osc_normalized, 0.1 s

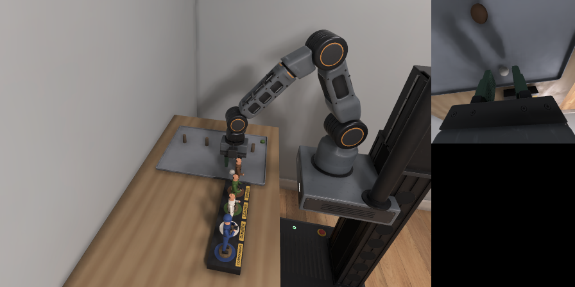R 439 112 45, -1 0 -100, -100 -2 1, 35. Base. Camera 361 884 683, 15 -80 -58, -98 -21 3

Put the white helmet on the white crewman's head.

[0.000, -0.001, -0.015, 0.000, 0.000, 0.000, 0.26, 0.000, 0.000, 0.000]
